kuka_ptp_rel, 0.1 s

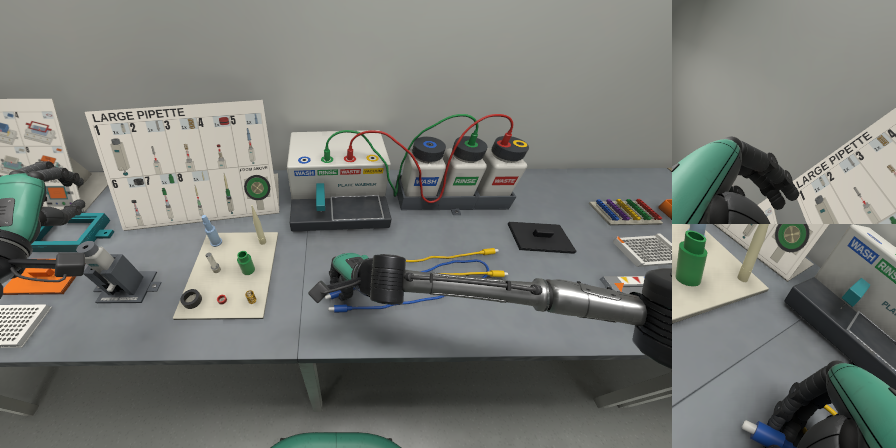R joints 59 38 -92 110 22 -56 73, 423 -9 15, -3 12 -99, 95 31 1, 8, tips 15 34 124, 23 58 125, 6 56 124, -10 40 58, -21 40 53. L joints 18 108 -54 125 -49 -57 146, 473 453 254, 81 17 -57, -56 -11 -82, 23, tips 15 -28 124, 24 -65 125, 7 -66 125, -10 -41 66, -22 -40 59. Torso joints 310. Base. Head 0 43. Camera 109 0 566, 68 0 -73, 0 -100 0

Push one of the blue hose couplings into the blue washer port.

R: PTP_REL {A1 1.56, A2 -0.08, A3 0.40, A4 1.64, A5 0.27, A6 -2.04, A7 -1.70}
R: GRIP(0.0)
R: SET_thumb({thumb_x -0.6, thumb_y -1.8, thumb_z 1.0})
R: SET_ring({ring_x -0.3, ring_y 0.7, ring_z -0.9})
R: SET_little({little_x -0.2, little_y 0.5, little_z -0.9})
L: GRIP(23.0)
